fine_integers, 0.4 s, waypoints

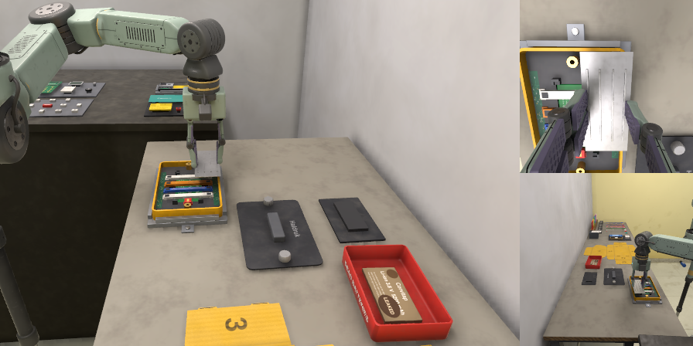R 578 161 78, 1 1 -100, 100 -1 1, 41. Base. Camera 566 -630 459, 14 87 -47, 99 -14 3
57763,16110,7790,-22264,-22138,-267,4103,0,0,0

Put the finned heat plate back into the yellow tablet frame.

53636,12234,5664,-22218,-22287,-6,3558,1,-5,0
